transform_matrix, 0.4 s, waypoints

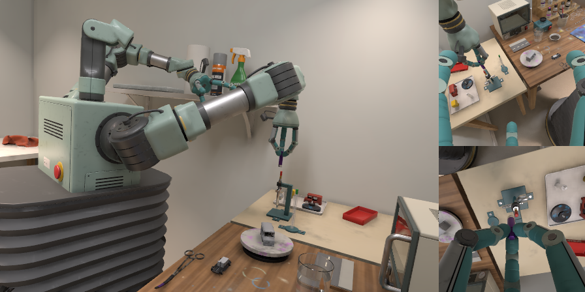R 580 -263 231, 0 0 -100, 90 -44 0, 5, tips 0 -11 145, 9 5 146, -9 5 146. L 452 -41 393, -5 -87 -49, -95 -11 29, 142, tips 0 82 147, 71 -41 147, -71 -41 147. Base. Camera -286 -778 370, 72 68 -14, 69 -71 9
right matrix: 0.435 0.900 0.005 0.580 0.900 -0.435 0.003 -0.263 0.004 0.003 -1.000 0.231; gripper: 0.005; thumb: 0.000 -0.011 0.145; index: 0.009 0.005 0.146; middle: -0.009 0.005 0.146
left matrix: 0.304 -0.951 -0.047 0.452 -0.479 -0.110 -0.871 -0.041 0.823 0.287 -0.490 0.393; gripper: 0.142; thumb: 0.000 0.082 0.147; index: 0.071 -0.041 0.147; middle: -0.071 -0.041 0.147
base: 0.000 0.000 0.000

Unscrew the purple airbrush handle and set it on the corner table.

right matrix: 0.436 0.900 0.003 0.486 0.900 -0.436 0.003 -0.254 0.004 0.002 -1.000 0.211; gripper: 0.000; thumb: 0.000 0.003 0.138; index: -0.011 -0.006 0.132; middle: 0.010 -0.005 0.133
left matrix: 0.303 -0.952 -0.046 0.452 -0.479 -0.110 -0.871 -0.042 0.824 0.286 -0.490 0.393
